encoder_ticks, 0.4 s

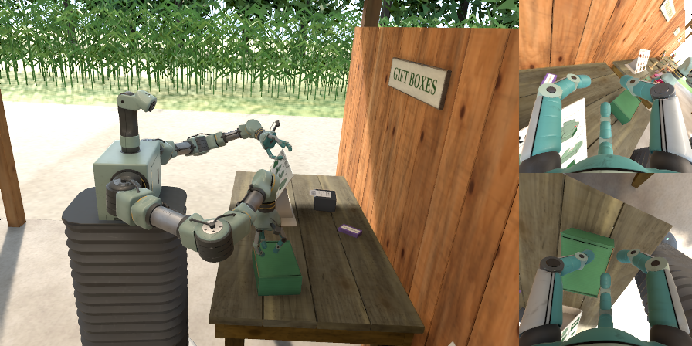R joints 86 44 -74 106 132 -128 -59, 502 -229 207, 8 -2 -100, -96 25 -9, 39, tips 0 -28 146, 24 14 146, -24 14 146. L joints 66 61 -43 76 -69 68 -105, 631 332 374, 56 -80 -21, -34 -45 83, 50, tips 0 33 147, 29 -17 147, -29 -17 147. Torso joints 385. Base. Camera 340 -1315 904, 10 93 -36, 99 -9 5
3030,2546,1206,3256,3548,591,1381,39,0,-28,146,24,14,146,-24,14,146,2803,2737,1563,2914,1267,2820,851,50,0,33,147,29,-17,147,-29,-17,147,385,0,0,2048

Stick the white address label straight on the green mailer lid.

3030,2546,1206,3255,3548,591,1381,39,0,-27,147,24,14,146,-24,14,146,2803,2737,1563,2913,1267,2821,850,50,0,33,147,29,-16,147,-29,-17,147,385,6,113,1995
